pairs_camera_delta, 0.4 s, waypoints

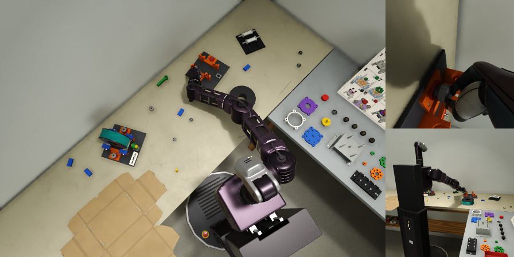R 38 -294 1418, 60 -32 74, -66 -71 23, 0, tips 9 38 100, 15 43 102, 5 38 53, -8 36 47, -19 35 42. Base. Camera 1305, -1 -29 -96

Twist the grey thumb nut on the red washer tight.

position x=+0 y=+1 z=+1 rotation rx=-0.1 ry=+0.1 rz=+0.1 thumb thumb_x=+7 thumb_y=+23 thumb_z=-13 index index_x=+6 index_y=-26 index_z=-17 middle middle_x=+0 middle_y=+0 middle_z=+0 ring ring_x=+0 ring_y=+0 ring_z=+0 little little_x=+0 little_y=+0 little_z=+0 | base forward=+0 left=+0 turn_left=+0.0
